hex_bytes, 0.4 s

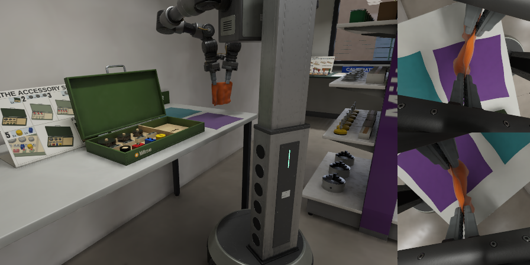R 169 178 1581, -16 99 -2, -40 -5 91, 5. L 87 178 1543, 12 99 11, 40 5 -92, 4. Base. Camera 391, -1 30 95, 100 2 0

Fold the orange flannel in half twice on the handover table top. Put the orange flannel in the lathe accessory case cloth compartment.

800800800800800800EFD800800800800800800FCD800800B52
